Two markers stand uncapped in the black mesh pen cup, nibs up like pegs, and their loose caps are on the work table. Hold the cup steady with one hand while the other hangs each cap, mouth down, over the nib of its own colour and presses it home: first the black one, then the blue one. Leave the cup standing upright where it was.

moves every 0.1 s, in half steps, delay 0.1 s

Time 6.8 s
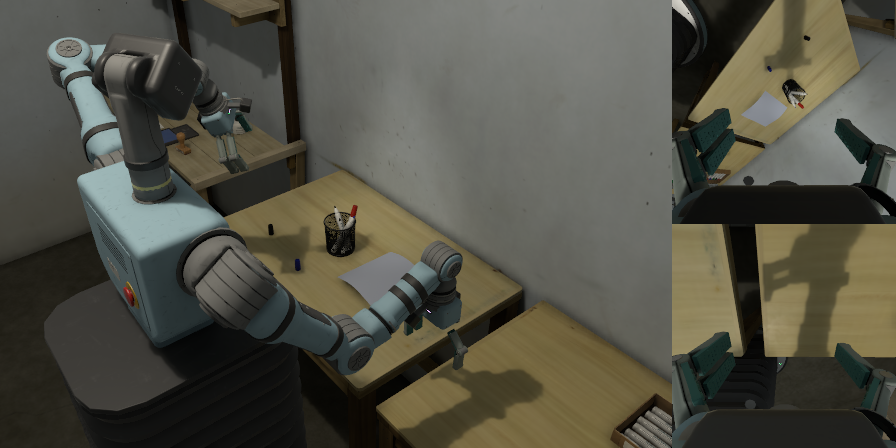C535 R539746490500600500559500419120e493707456 L437681590535590526508470595120e358618570

hold
R500504500 L500504500
R500516500e500516500 L500516500e500516500
R500532500e500534500 L500532500e500532500
R500546500e500546500 L500546500e499548502
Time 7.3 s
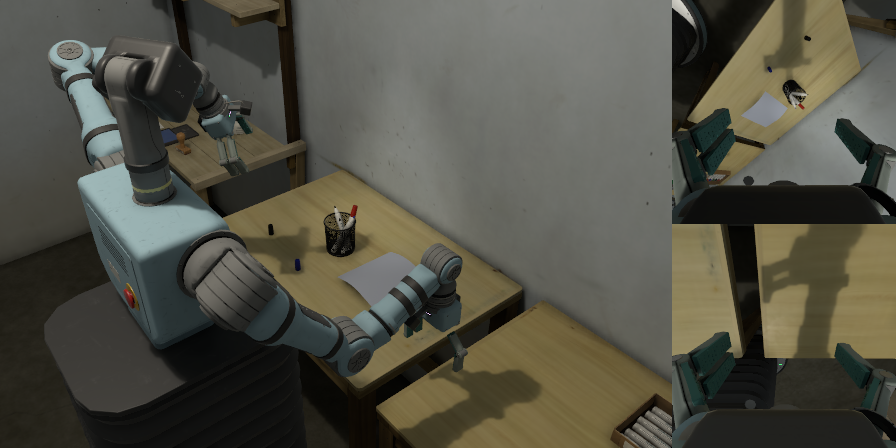C535 R539750489500600500559500419120e493710455 L437685590535590526508470595120e358622571

R500550500e498546499 L500550500e498552503
R500548500e498544499 L500548500e499548502
R500542500e500542500 L498542499e500542500
R500538500e500540500 L498538499e499538497
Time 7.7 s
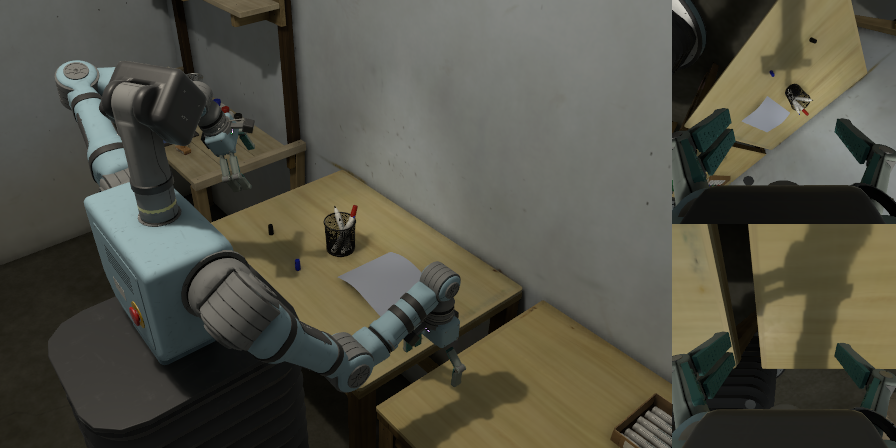C535 R539761490500600500559500419120e493720455 L437696590535590526508470595120e358633571

R500538500e500540500 L501538498e500538500
R500538500e500540500 L501538498e500538500
R500536500e500540500 L500536500e499536497
R500526500e502538501 L500528500e500528493
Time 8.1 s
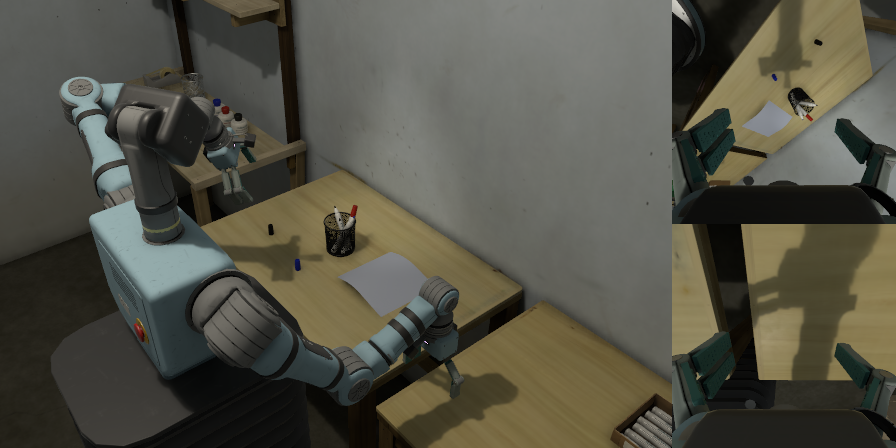C535 R539769490500600500559500419120e493729455 L437705590535590526508470595120e358642571

R500514500e502524501 Le500514493
hold
hold
R498500499
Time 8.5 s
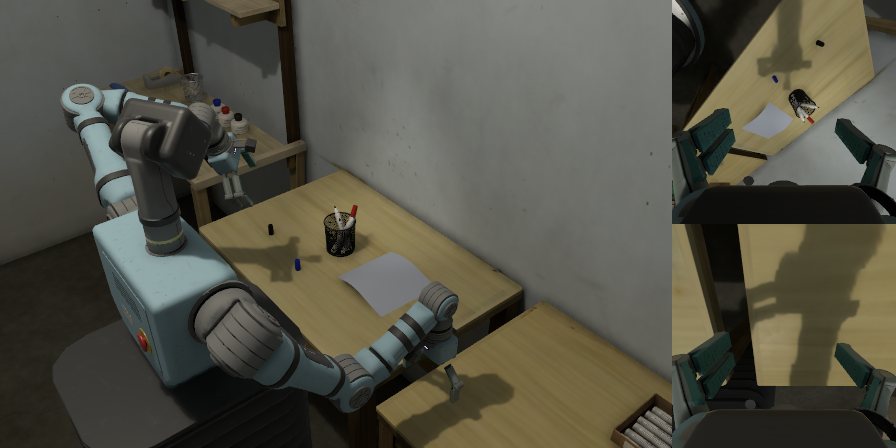C535 R540771490500600500559500419120e493732456 L437706590535590526508469595120e358643570

hold
L500502500
L502502497497500498500
L515504488491500492500
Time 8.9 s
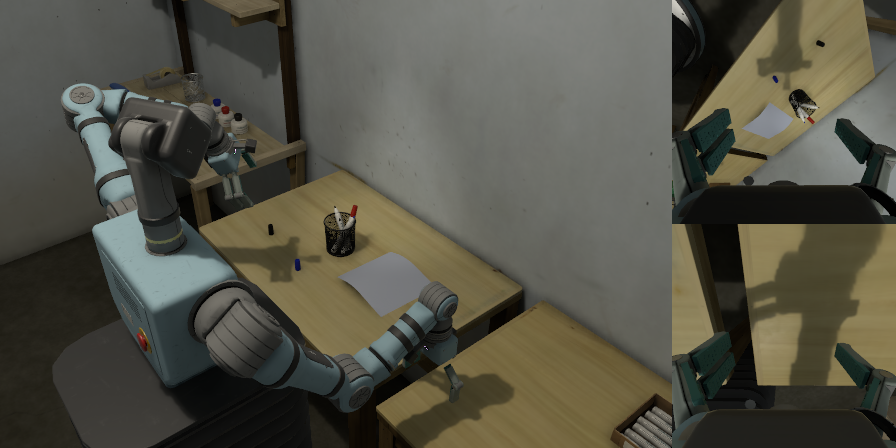C535 R539771490500600500559500419120e493732456 L437706590535590525508470595120e358643570

L532504478480498479500
L549500466469496467500
L569492455458496455500
L584478450446494444500
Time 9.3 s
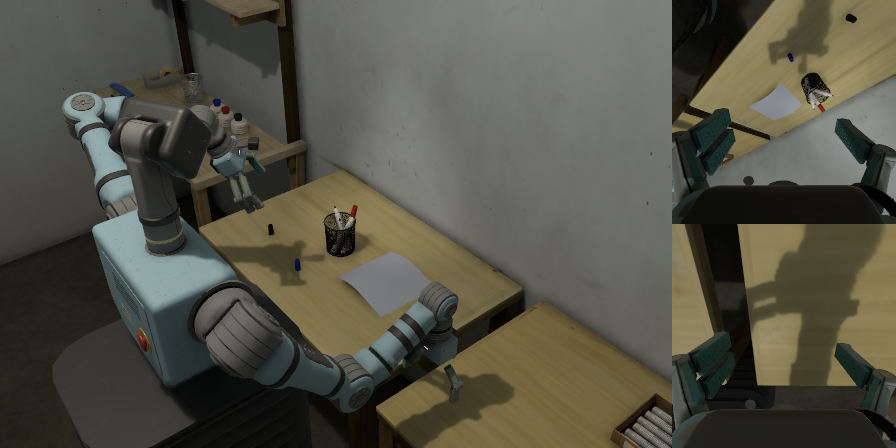C535 R539771490500600500559500419120e493732456 L448706582555583506501492600120e356652573

L592454453436490433500
L595428465427484422500e494634520
L589406490417478416500e507644512
L573392524411472414500
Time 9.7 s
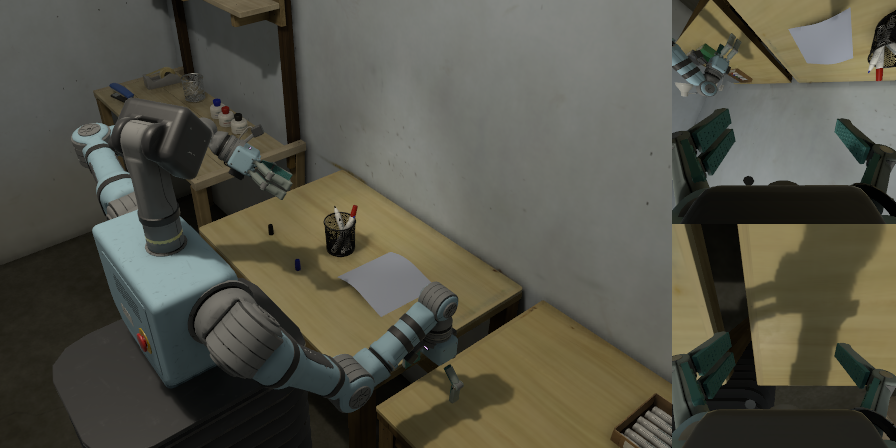C535 R539771490500600500559500419120e493732456 L467692575591538481499545589120e356676577

L553392564400464412500
L529414601392458416500
L504456630388454423500
L490510648381452433500
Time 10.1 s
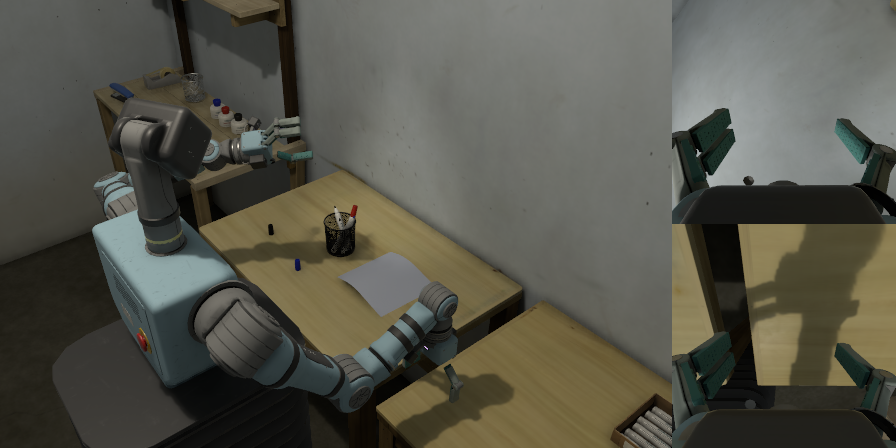C535 R539771490500600500559500419120e493732456 L474674592597477502520588542120e361699575

L487572643380454446500
L494626616377460457500
L508670578380468468500
L524696536380474478500
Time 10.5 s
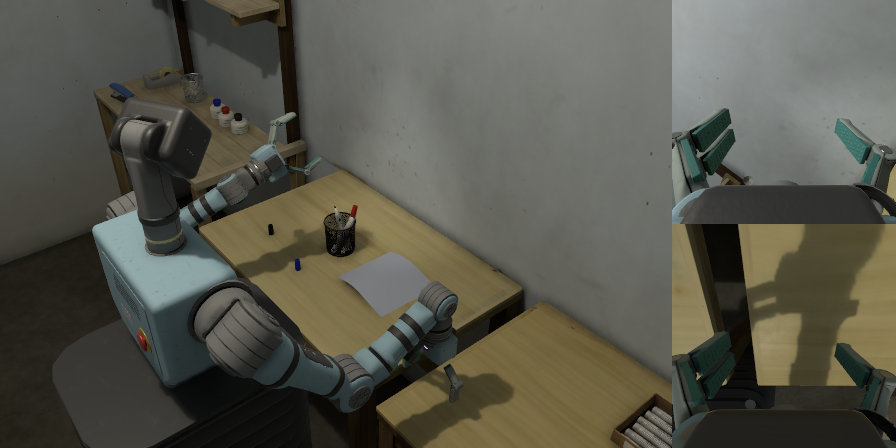C535 R539771490500600500559500419120e493732456 L473699621574476563556574462120e381732558

L525702502386476487500
L514706483389474493500
L503686463402474499500
L498658448416476504500
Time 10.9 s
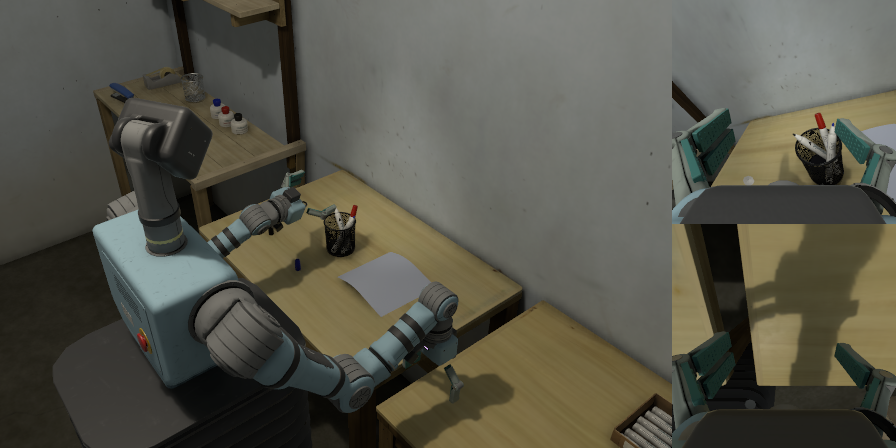C535 R539771490500600500559500419120e493732456 L477737620562522575569529434120e392741546

L499622444435482504500
L500586450452488504500
L499550468471492504500
L500520486
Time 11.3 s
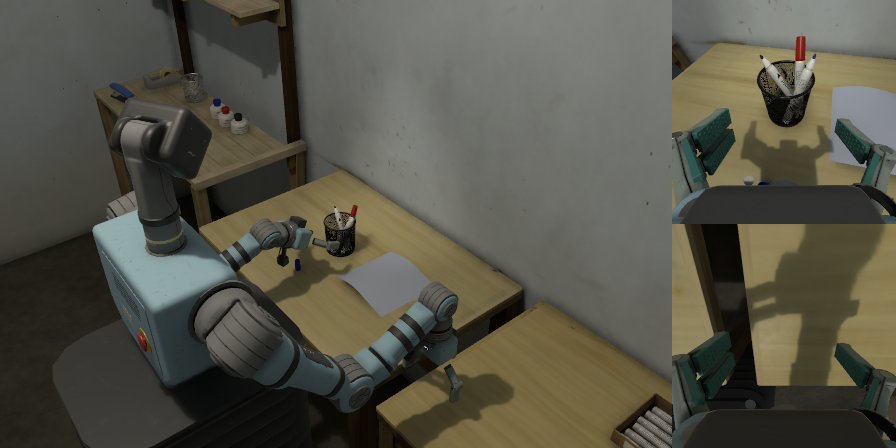C535 R539771490500600500559500419120e493732456 L477762608552556565578500437120e399744537

L499504497496500502500
hold
hold
hold
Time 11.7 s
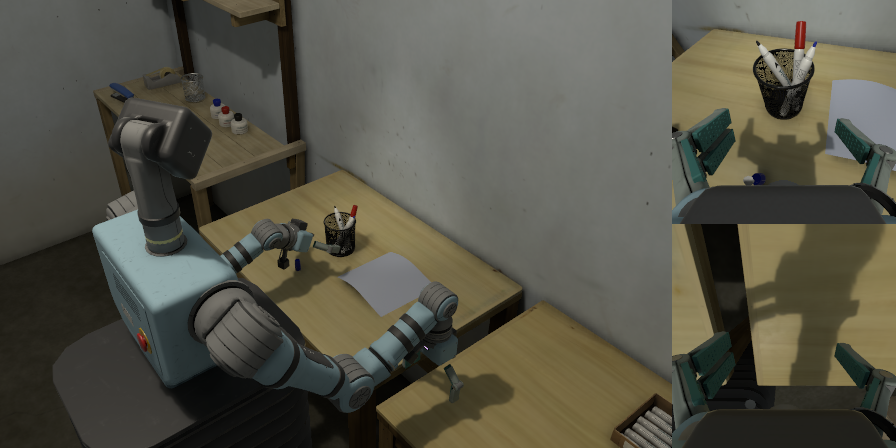C535 R539771490500600500559500419120e493732456 L477762608551557564578500438120e400744537

hold
L508508513500506500500
L517516528500514500500
L529526546500518500500
L540534558500516500500
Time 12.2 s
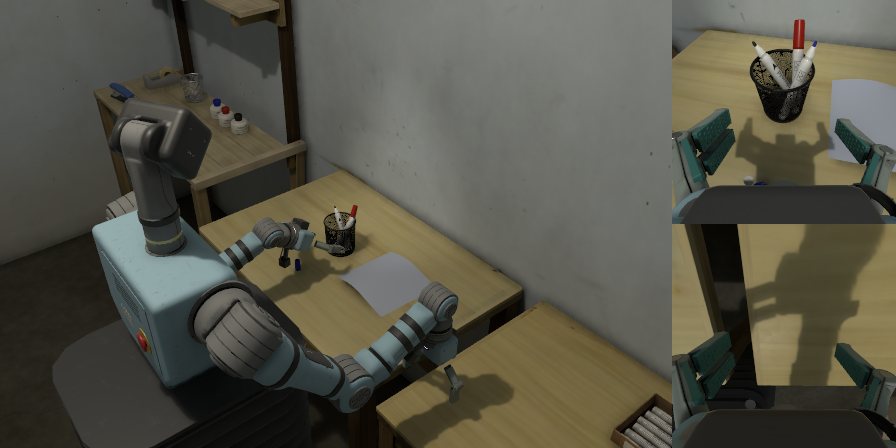C535 R539771489500600500559500419120e493732456 L480765612555557560574500432120e401742543

L547530556500510500500
L544520546
L534512532
L523506520
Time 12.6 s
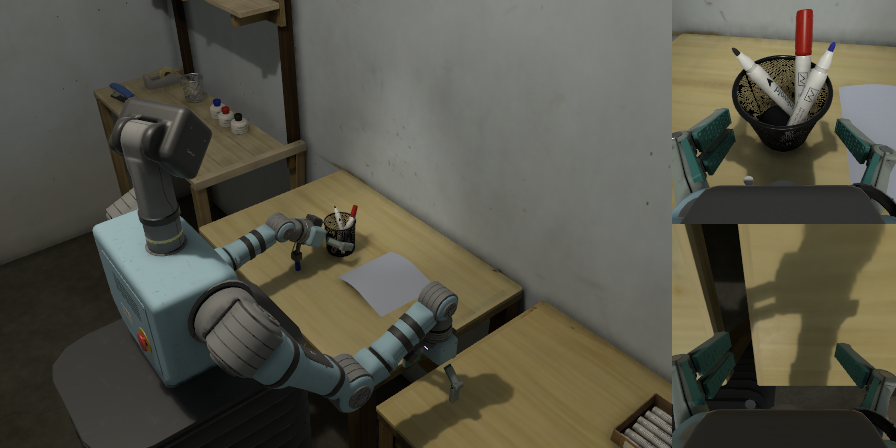C535 R539771490500600500559500419120e493732456 L489771624559557557569500428120e412735551

L511502509
hold
hold
hold
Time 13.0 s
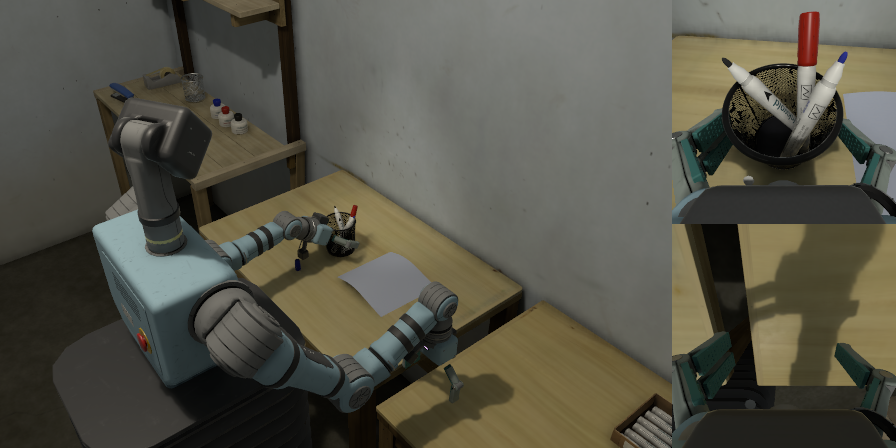C535 R539771490500600500559500419120e493732456 L491772626559557557569500428120e414734551

L500500500500500500460
L500500500500500500460
L500498500500500500460
L500498500500500500464
hold
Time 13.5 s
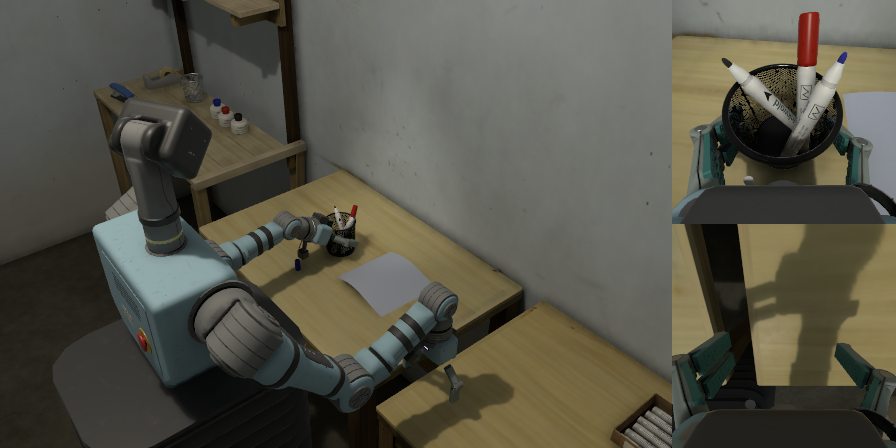C535 R539771490500600500559500419120e493732456 L491772626559557557569500428087e414734551

hold
hold
hold
R502500504505496496500 L500484500
R506498509512492493500 L502466497
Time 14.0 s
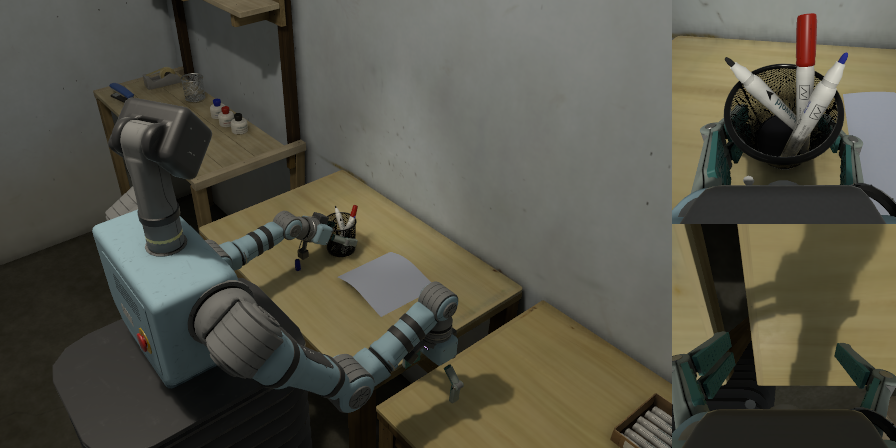C535 R540771490501600501560501420120e493732455 L491770626559557557569500428086e414734551

R513498513520486492500 L508452484500506500500
R515498517525482488500 L515448467500514500500
R516498520529480486500 L530462441500526500500
R517498521529480486500 L542480420500534500500
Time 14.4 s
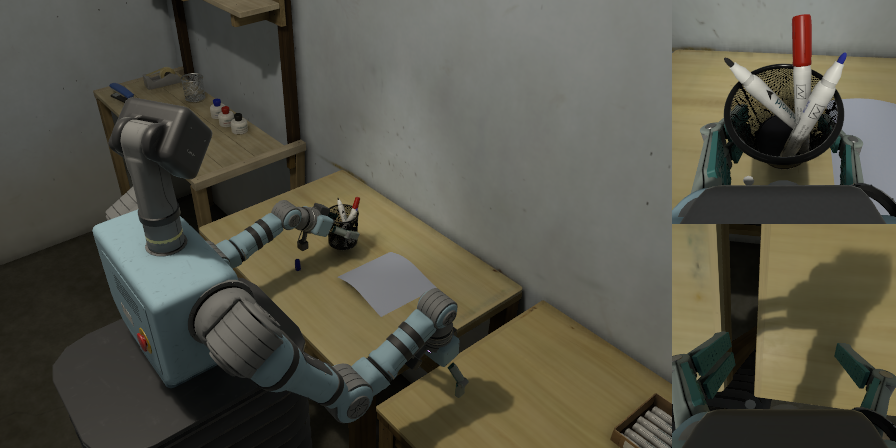C535 R542771493507598516569507428120e493734452 L494762621562558553564501423086e413735551

R519498522530480484500 L548488407498538499500
R517498521529480486500 L547492404498540499500
R516498520529478486500 L547492404499540497500
R516496520532478485500 L546490406499540497500
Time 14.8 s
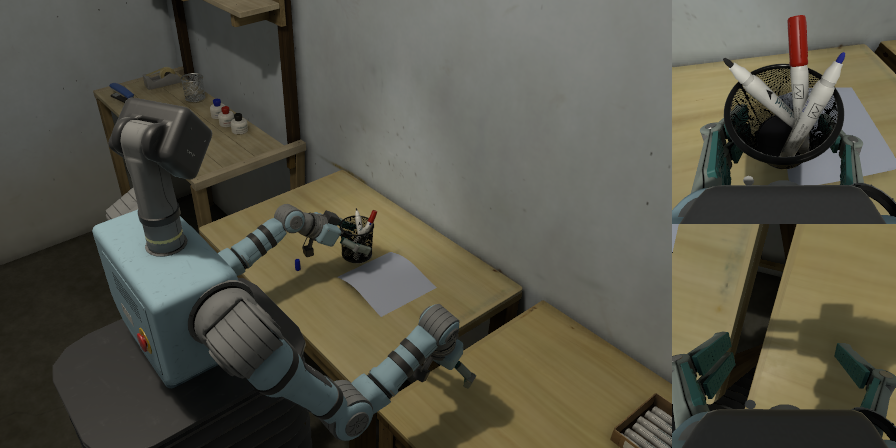C535 R546770498513591538580513442120e492737444 L504759600574558533540501409086e414738545

R516496520532480485500 L546490406498540499500
R517496521530480484500 L548492402498542499500
R516498520529480486500 L546492403498540499500
R516496520532480485500 L546494403498540499500
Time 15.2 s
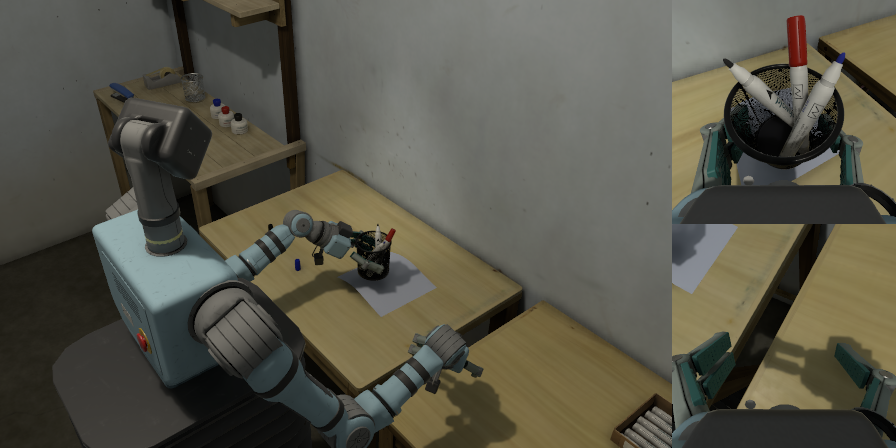C535 R550769504514577562591515461120e493738435 L515757577581557508509501400086e421738538

R514496522532480485500 L546498403500542500500
R508496520530480484500 L544506405500540500500
R488494518530480484500 L546512403497540501500
R463494516530480484500 L543514406497540501500
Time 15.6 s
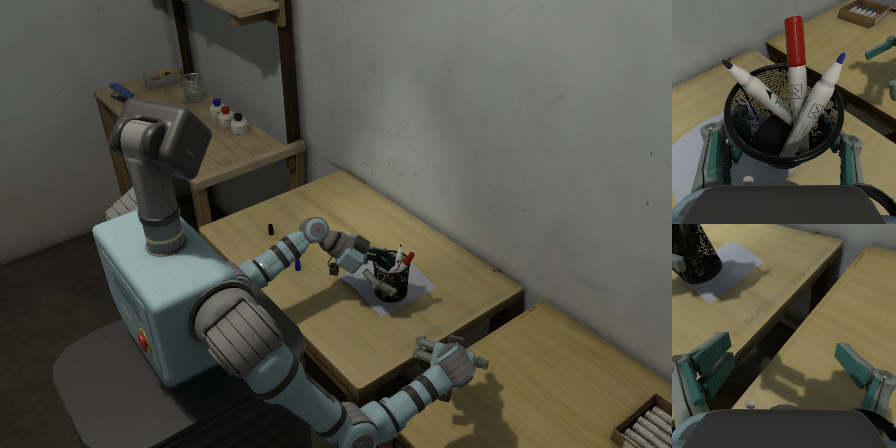C535 R551769508511562578597512477120e494737432 L524758559581558486483501402086e428737533

R442494514529480486500 L536512418498534499500
R429494513531480487500 L527510434500526500500
R429494513528480487500 L515506460500516500500
R441494509522482488500
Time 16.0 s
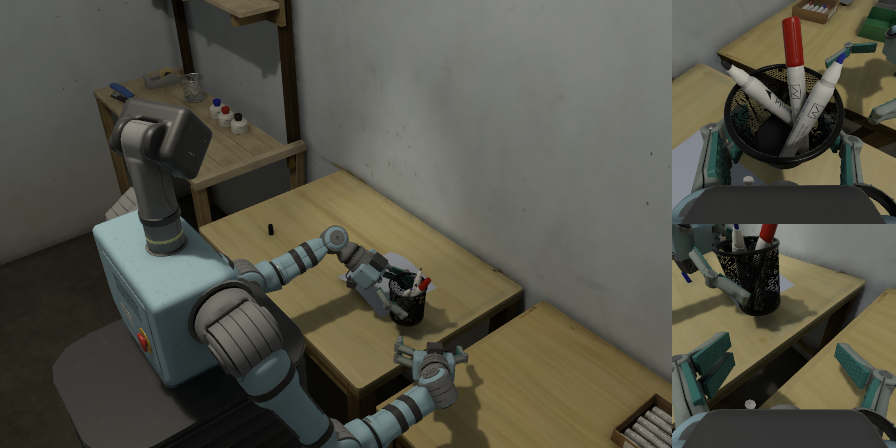C535 R537767511504541591600503495120e484743426 L532761542575558468460500408086e437732530

R462496506516488494500
R483500503
R494502501
R497500501
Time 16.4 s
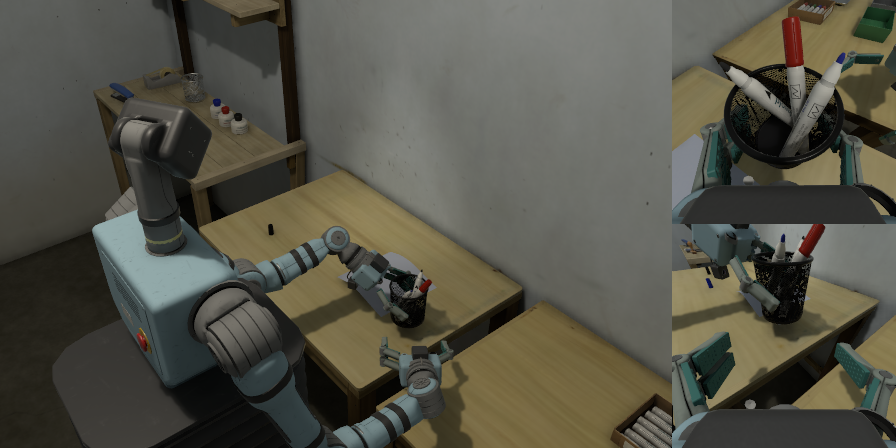C535 R532767512500534594600500500120e481744425 L532761542575558467460500408086e437732530

hold
hold
hold
L500514500
L500528500
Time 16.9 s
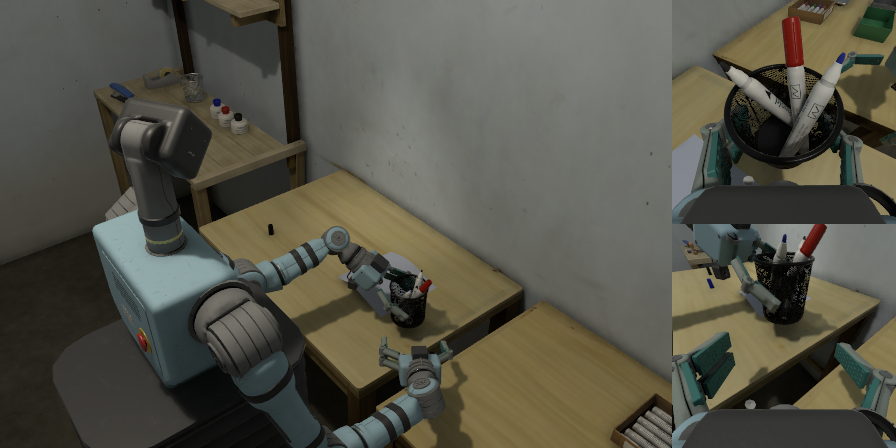C535 R532767512500534594600500500120e481744425 L532762542575558467460500408086e437732530

L500540500
L497546501
L497532501
L499518502
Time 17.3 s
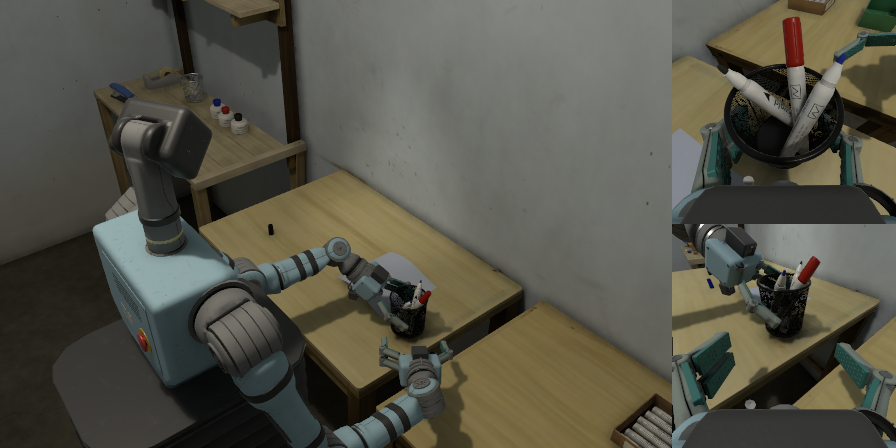C535 R532767512500534594600500500120e482744425 L532771542575557467460500408086e437731531

hold
L500500500500500500526
hold
hold
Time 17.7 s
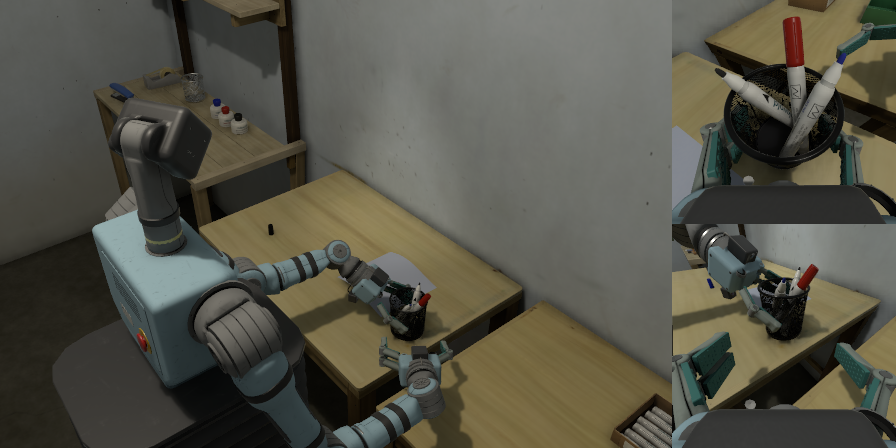C535 R532767512500534594600500500120e482744425 L532772542575557467460500408096e437731531

hold
L498500499
hold
L497498501
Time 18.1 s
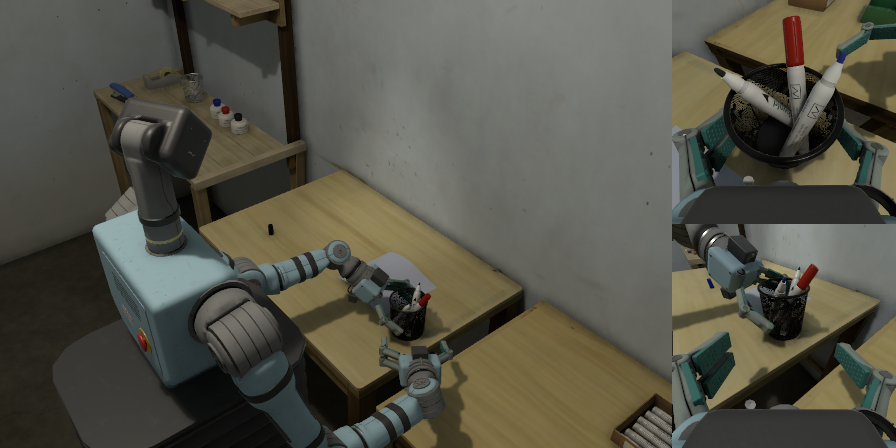C535 R532767512500534594600500500120e482744425 L532772542575557467460500408112e437731531

L483494508
L463490516
L441480528
L420472540500498500460
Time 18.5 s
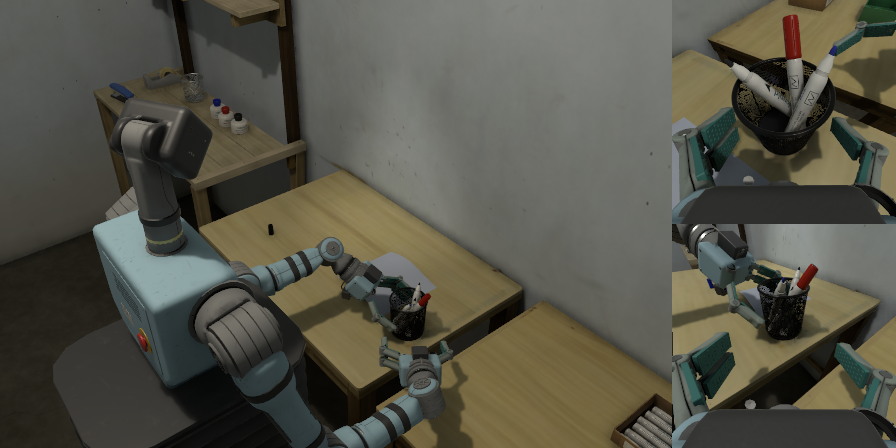C535 R532767512500534594600500500120e482744425 L526770544575558467460500408112e433734531

L413476550500492500460
L417486560499488497460
L420496569498484496460
L423500576498480496471
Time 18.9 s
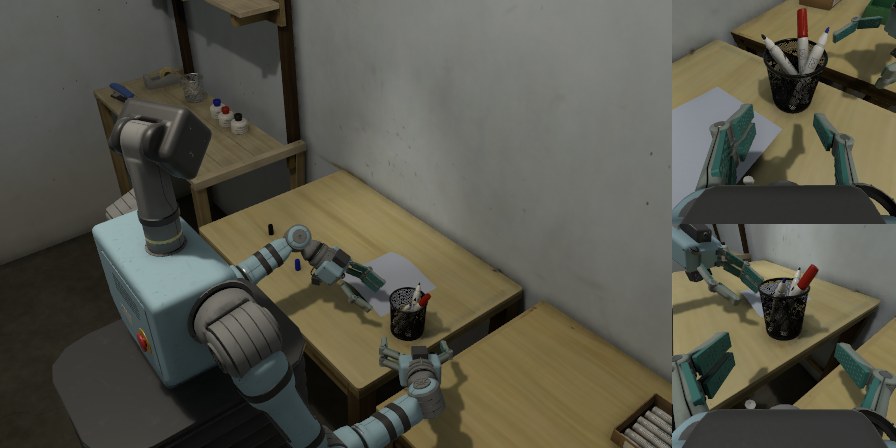C535 R532767512500534594600500500120e482744425 L505765558578557475469501405055e413742537

L423502579499478497500
L422502578499478497500
L422502578499478497500
L423502576501476498500
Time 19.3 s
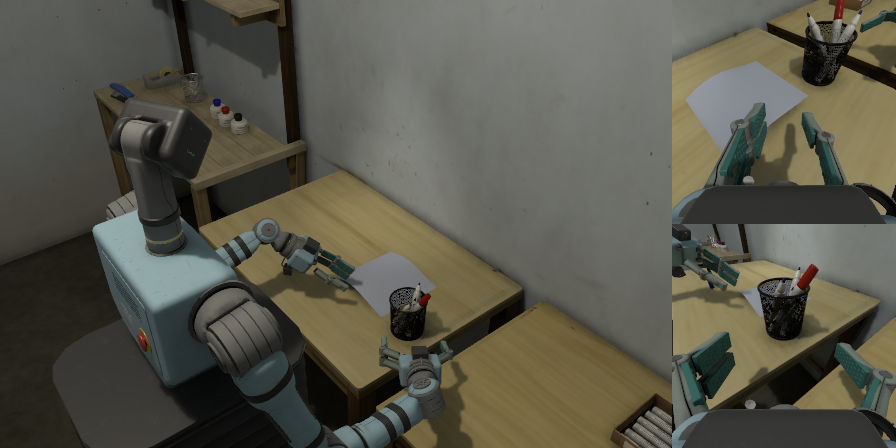C535 R532767512500534594600500500120e482744425 L490766573582555487483501401046e398742544

L422502578501476498500
L423502579501476496500
L422504580501476496500
L421504579501476498500
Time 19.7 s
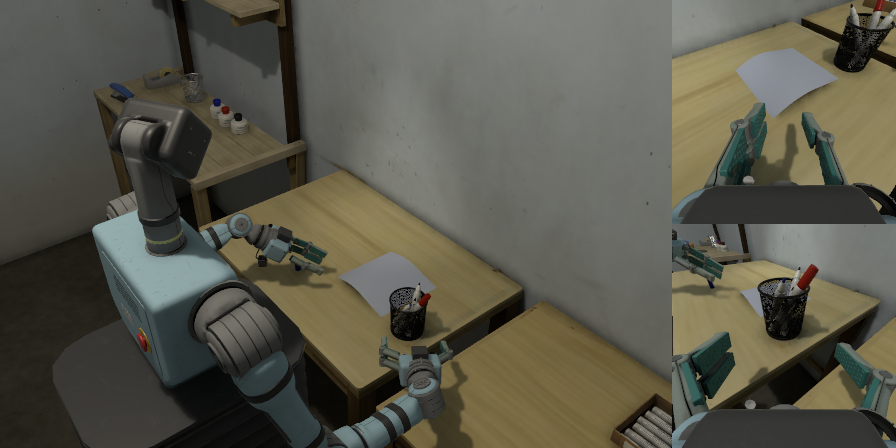C535 R532767512500534594600500500120e482744425 L471766592585553503503501400046e376734553

L421502579501476498500
L421502579502476497500
L421502579502474497500
L419502581499474497500
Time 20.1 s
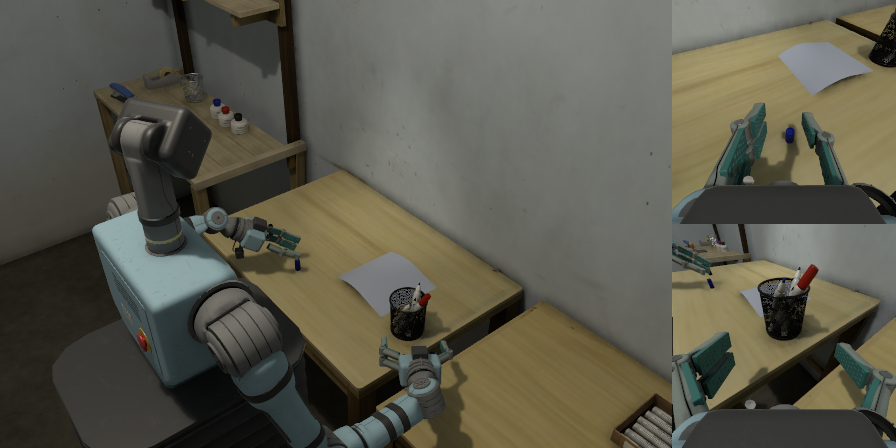C535 R532767512500534594600500500120e482744425 L454766609584551518520501402046e363724559

L422504578499476497500
L419504581501476498500
L419502581501474498500
L421502579501474498500
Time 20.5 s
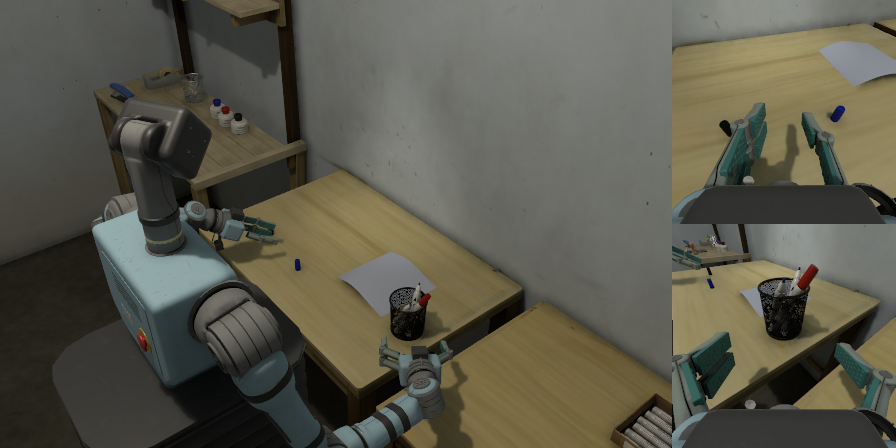C535 R532767512500534594600500500120e482744425 L437767626581550531536499407046e358717562

L428502572503478499500
L442502558503482499500
L466500533503488499500
L487500513
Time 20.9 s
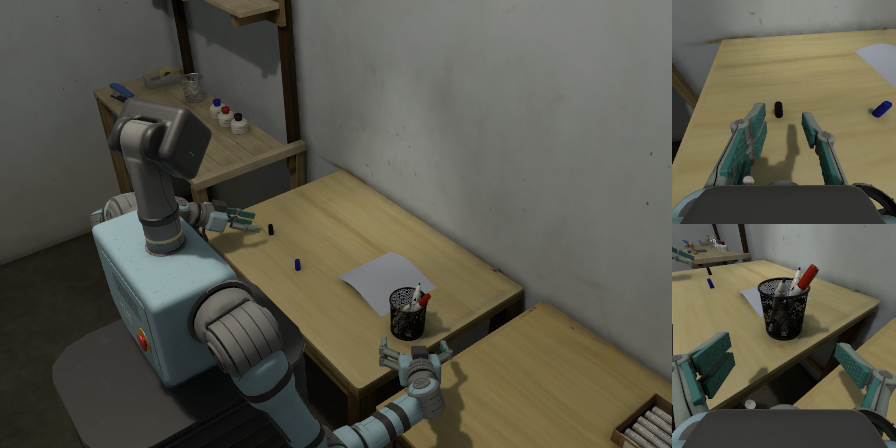C535 R531767512500534594600500500120e482744425 L425767638577548541547500412046e358715564

hold
L500500500500498500500
hold
hold
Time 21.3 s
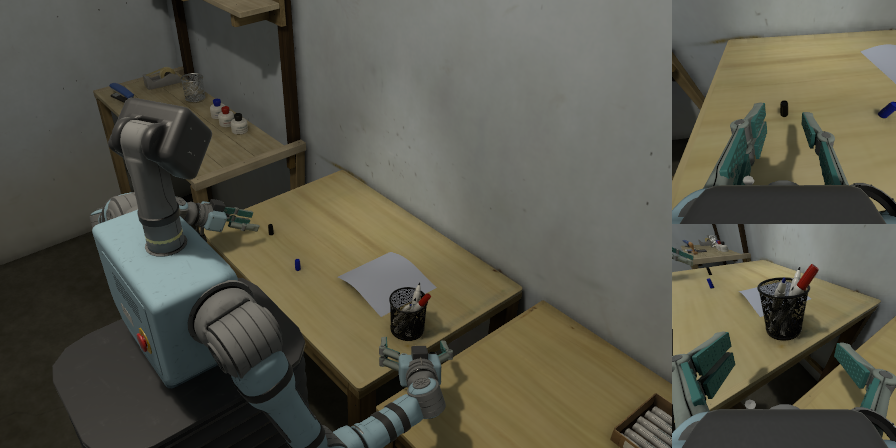C535 R532767512500534594600500500120e482744425 L425767638577548542548500412046e358715564

R499504519 L511508505
R501510542 L524516511
R501518570 L536524522
R500522589500500500500 L544530524
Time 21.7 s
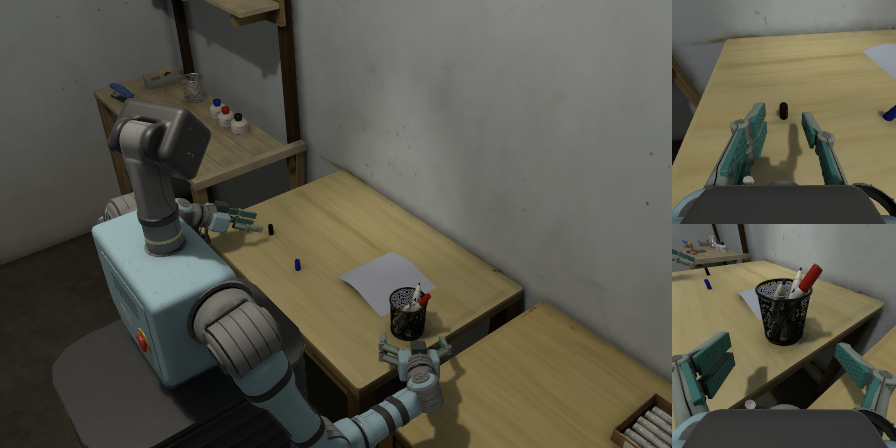C535 R532769521499534594600500500120e482743434 L429770641577548542548500412046e365720565

R499520595 L543528522
R498516585498500499500 L534520518
R499510567 L519512511
R500504543 L509504504
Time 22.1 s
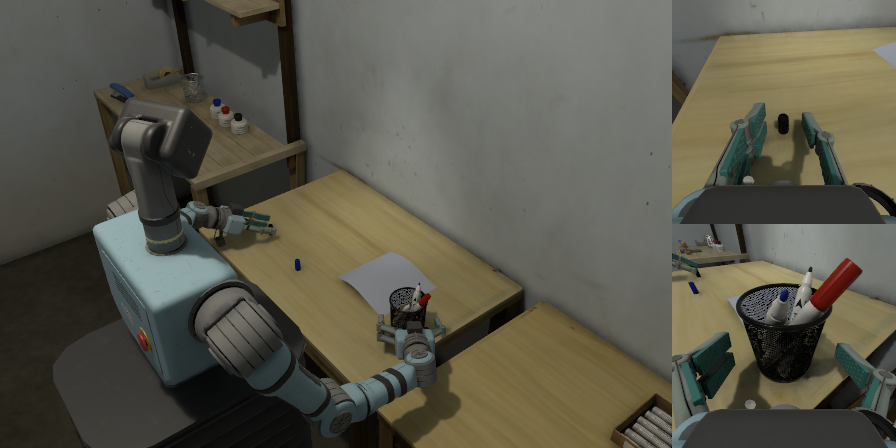C535 R531773540499533594600500501120e485738451 L437775645577548542548500412046e378723567

R500502522
L500500500
hold
hold
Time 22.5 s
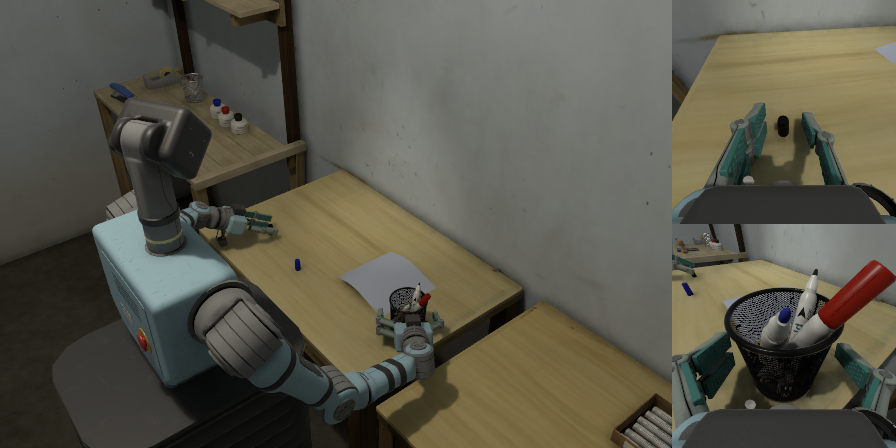C535 R531773543499534594600500501120e486737453 L437775645577549542548500412046e379723567

hold
R500498500500500500460 L500500500500500500460
R500498500500500500460 L500500500500500500460
R498500499500500500460 L500498500500500500460
R500500500500500500469 L500498500500500500473
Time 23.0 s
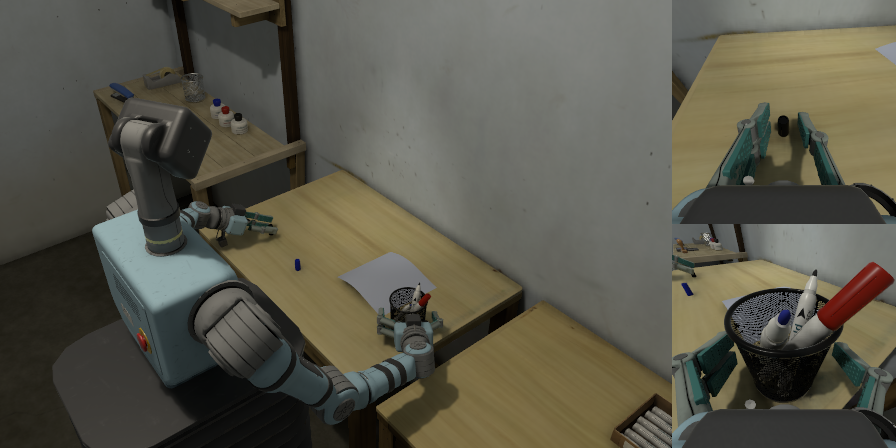C535 R531773543499534594600500501101e486737453 L437776645577549542548500412018e379723567

R500500500
hold
hold
hold
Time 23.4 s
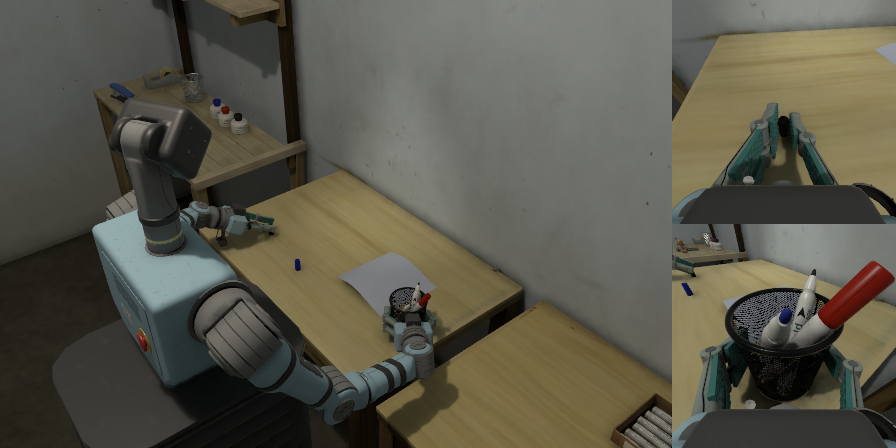C535 R531773543499534594600500501086e486737453 L437775645577549542548500412014e379723567

L501488498
L506474494499500502500
L526464479496504502500
L547462462493506503500
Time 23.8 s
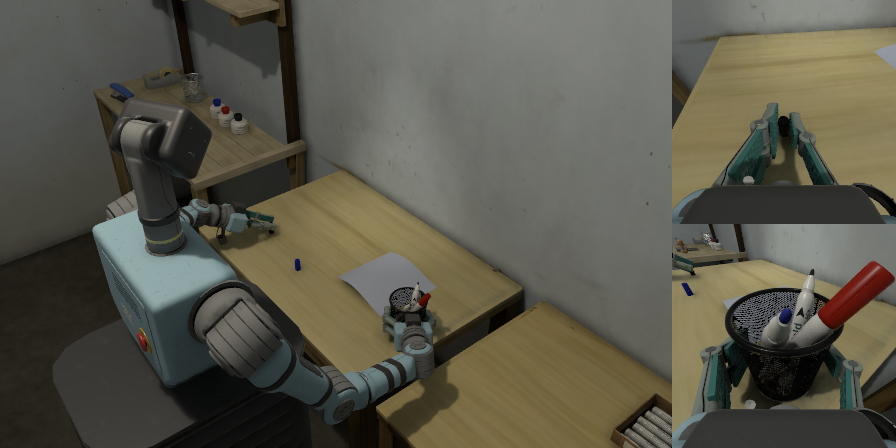C535 R531773543499534594600500501086e486737453 L439772644576550542548500412014e375722566

L569466447491510506500
L583472437490512508500
L587474435489512509500
L585474434489514509500
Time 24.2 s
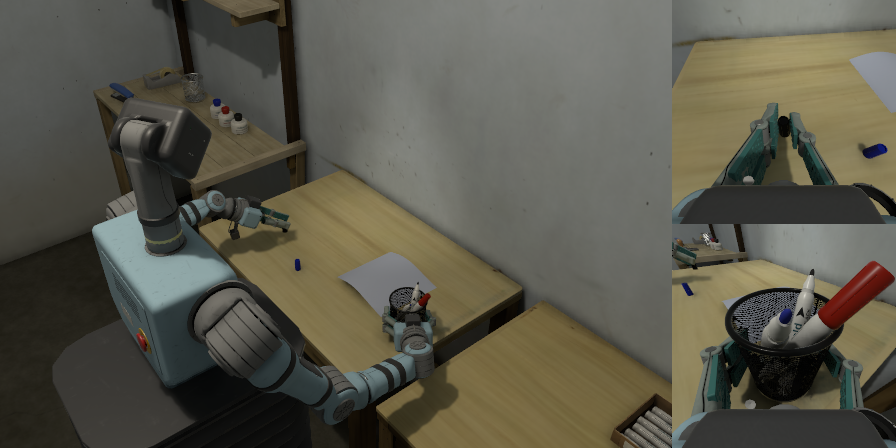C535 R531773543499534594600500501086e486737453 L454765632575556534543497410014e376725565

L587474435487514508500
L585476437488512507500
L587476435490512508500
L588474434489512509500
